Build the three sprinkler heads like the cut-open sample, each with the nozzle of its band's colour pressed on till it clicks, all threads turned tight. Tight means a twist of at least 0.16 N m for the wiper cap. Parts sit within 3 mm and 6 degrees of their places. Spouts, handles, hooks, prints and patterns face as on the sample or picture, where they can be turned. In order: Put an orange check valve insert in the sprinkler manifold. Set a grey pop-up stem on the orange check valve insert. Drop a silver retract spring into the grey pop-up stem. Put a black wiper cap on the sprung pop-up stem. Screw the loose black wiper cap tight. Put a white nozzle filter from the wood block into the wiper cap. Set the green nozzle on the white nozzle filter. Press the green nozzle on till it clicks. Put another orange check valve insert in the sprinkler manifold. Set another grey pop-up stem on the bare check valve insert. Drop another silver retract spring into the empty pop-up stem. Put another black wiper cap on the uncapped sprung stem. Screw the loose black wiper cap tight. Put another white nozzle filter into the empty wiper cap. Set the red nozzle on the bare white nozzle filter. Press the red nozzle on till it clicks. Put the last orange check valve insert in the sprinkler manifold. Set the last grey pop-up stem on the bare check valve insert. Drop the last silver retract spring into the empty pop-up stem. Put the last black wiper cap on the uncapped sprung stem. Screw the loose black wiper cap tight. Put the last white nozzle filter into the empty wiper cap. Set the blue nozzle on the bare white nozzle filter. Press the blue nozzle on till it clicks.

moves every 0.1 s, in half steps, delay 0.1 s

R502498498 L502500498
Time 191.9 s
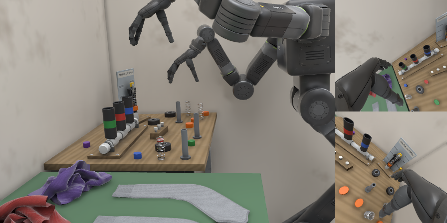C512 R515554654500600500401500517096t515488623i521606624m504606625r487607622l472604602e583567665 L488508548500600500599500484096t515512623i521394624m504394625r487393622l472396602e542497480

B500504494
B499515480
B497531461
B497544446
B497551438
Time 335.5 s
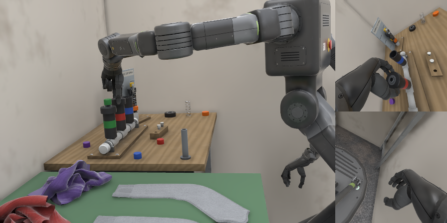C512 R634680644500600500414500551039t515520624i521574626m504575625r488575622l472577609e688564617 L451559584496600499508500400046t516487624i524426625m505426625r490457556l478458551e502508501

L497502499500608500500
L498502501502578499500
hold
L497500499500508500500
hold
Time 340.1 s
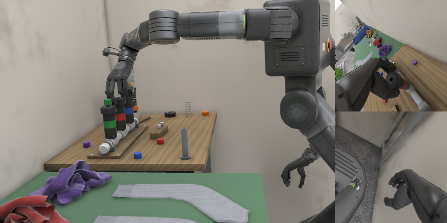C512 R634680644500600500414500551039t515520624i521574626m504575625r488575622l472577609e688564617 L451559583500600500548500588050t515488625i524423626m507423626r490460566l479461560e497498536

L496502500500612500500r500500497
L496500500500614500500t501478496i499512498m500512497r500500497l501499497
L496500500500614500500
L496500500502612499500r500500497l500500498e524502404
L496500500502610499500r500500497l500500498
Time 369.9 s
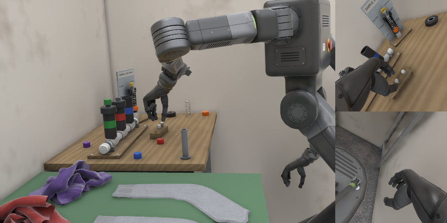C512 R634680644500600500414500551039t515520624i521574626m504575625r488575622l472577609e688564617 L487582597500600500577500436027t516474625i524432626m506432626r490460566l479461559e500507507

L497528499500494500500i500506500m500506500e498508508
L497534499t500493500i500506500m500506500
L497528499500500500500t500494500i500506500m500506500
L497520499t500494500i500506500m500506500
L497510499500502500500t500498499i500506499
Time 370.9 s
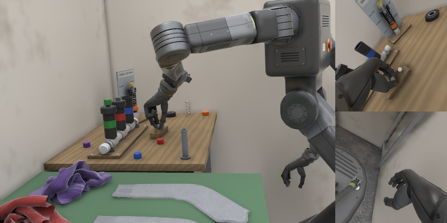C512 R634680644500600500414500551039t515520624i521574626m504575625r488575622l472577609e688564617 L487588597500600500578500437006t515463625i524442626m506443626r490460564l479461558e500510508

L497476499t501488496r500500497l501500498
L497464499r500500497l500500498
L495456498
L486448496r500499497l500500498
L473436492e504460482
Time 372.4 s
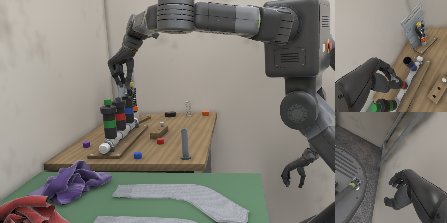C512 R634680644500600500414500551039t515520624i521574626m504575625r488575622l472577609e689564617 L457544585500600500577500436005t515462624i525442625m505444625r490458556l478458551e504492497

L478520493
hold
hold
hold
hold
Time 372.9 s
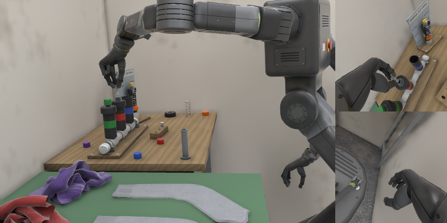C512 R634680644500600500414500551039t515520624i521574626m504575625r488575622l472577609e688564617 L452545583500600500577500436005t515462624i525442625m505444625r490458556l478458551e504492498

L496506497503500501500
L498512496
L498518496503500501500
L499522498
L497526499
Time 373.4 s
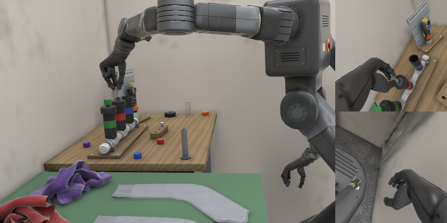C512 R634680644500600500414500551039t515520624i521574626m504575625r488575622l472577609e688564617 L452547583499600501577501436005t515462624i525442625m505444625r490458556l478458551e504493497

L497530499
L496530500
L496526500i497510497m501504498r500499500
L497516499
hold
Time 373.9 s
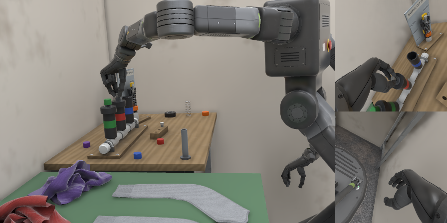C512 R634680644500600500414500551039t515520624i521574626m504575625r488575622l472577609e688564617 L452554583499600501577501436005t515463624i524442626m506443625r490457556l478458551e504495497

L497502499
hold
hold
L497502499500502500500t501494498i499505498m500502499
Lt500499500i500501500m500500501
L497502499500504500500t500501500i500499500m500499500
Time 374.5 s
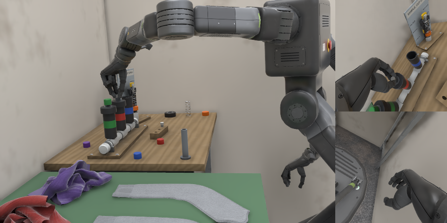C512 R634680644500600500414500551039t515520624i521574626m504575625r488575622l472577609e688564617 L452554583499600501577502436005t515463624i524442626m507443625r490457556l478458551e504495497

Lt500501500i500498500m500498500
L496500500t500502500i500498500m500497500
L496496500500498500500t500502500i500497500m500496500
L496480500t500508499i499492499m500490500r500501502l501502502
L499464498500496500500t501512499i499488499m500487500r500502506l501503503
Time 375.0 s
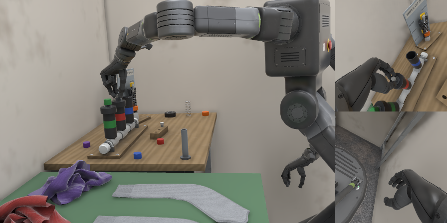C512 R634680644500600500414500551039t515520624i521574626m504575625r488575622l472577609e688564617 L452554583499600501576502435012t514466625i524439626m506440625r490457556l478458551e504496497

L511456494t501512500i500489500m500488501r500501505l500502505
L527464486m500493500r500501503l500501504
L551496477499500498500r500500502e523490458
L572532469r500500502l501500502
L580564467t500501500r500500502
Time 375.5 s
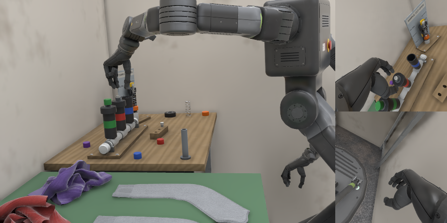C512 R634680644500600500414500551039t515520624i521574626m504575625r488575622l472577609e688564617 L457546581499600501577502436038t515479624i524426626m507426625r490459562l478461556e506493492

L575576467r500500502l501500502
L568582471499500498500r500500502
L566586472l500500502
L563592474r500501501
L557594475499500498500r500501501
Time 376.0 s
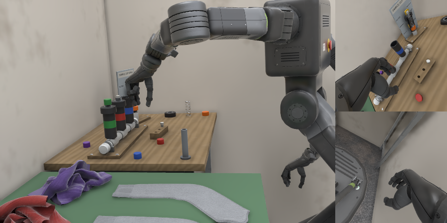C512 R634680644500600500414500551039t515520624i521574626m504575625r488575622l472577609e688564617 L476564573499600501577501436039t515480624i524426626m507426625r490459565l479461559e512499482

L548590479
L539586484e503520496
L524572490
L512554493
L503530496499500498500
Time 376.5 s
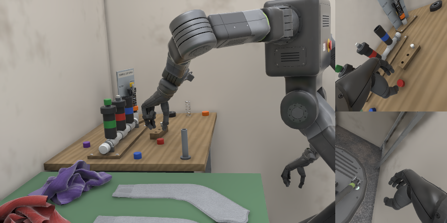C512 R634680644500600500414500551039t515520624i521574626m504575625r488575622l472577609e688564617 L487584569500600500577500436039t515480624i524426626m507426625r490460566l479461560e513505481

L499512498
hold
hold
L497514499500504500500t500495500i500506500m500505500
L497528499500506500500
L497534499t500495500i500507499m500505500
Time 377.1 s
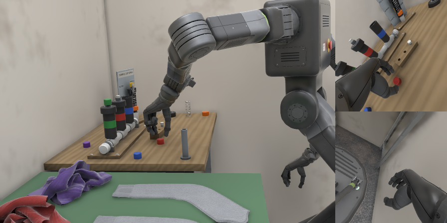C512 R634680644500600500414500551039t515520624i521574626m504575625r488575622l472577609e688564617 L488589568500600500577500436037t515479625i524427626m507427625r490460566l479461560e513507482

L498528501t500495500i500507499m500505500
L497518499500498500500t500496500i500506500m500505500
L497510499t500496500m500505500
L497504499500498500500t500495500i500505500m500505500
L497502499500498500500t499500500i500501500m500502500
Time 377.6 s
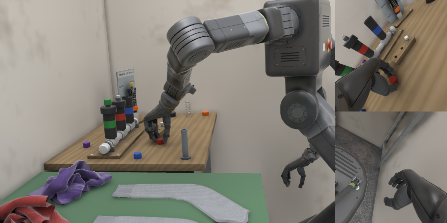C512 R634680644500600500414500551039t515520624i521574626m504575625r488575622l472577609e688564617 L488595568500600500576500435021t515472625i524437626m506435625r490460566l479461560e512509483

L497502499t500495498i499503499l500500499
L497500499500498500500t501489497i499505498m500503498r500500497l501500497
L497490499t502484495i499507497m499506497
L497476499i499507498r500500497l501499497
L494456501t501486496r500500497l501499497
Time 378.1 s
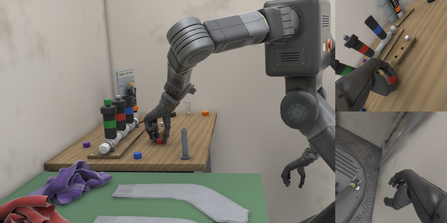C512 R634680644500600500414500551039t515520624i521574626m504575625r488575622l472577609e688564617 L488594568500600500577500436018t515471624i524438625m506437625r490460564l479461558e512509483

L490440503i498508498m500506498
L480418509r500500497l500500498
L468404512r500500497l500500498
L455396517e501462497
L445402520r500499498l500499498e493462508
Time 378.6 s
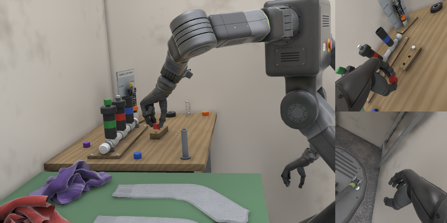C512 R634680644500600500414500551039t515520624i521574626m504575625r488575622l472577609e688564617 L485578570500600500577500436018t515470624i523438626m506437625r490460560l479460554e514504480

L434408526e487466518
L426416528e480468526
L419422531r500499499l500499499
L416430533
L414440534
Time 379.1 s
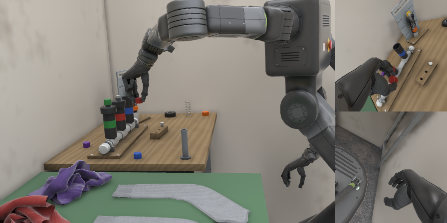C512 R634680644500600500414500551039t515520624i521574626m504575625r488575622l472577609e688564617 L470556576500600500577500436018t515470624i523438626m506437625r490459557l478459552e510496486

L417452531r499499499
L433476524
L450494517
L472506510
hold
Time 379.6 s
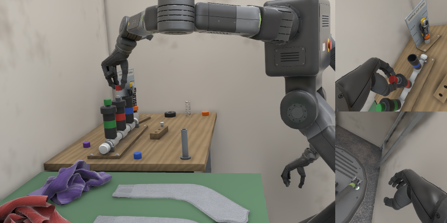C512 R634680644500600500414500551039t515520624i521574626m504575625r488575622l472577609e688564617 L453546583500600500577499436018t515470624i523438626m506437625r490458556l478458551e504493497

hold
hold
hold
L497508499
L497514499
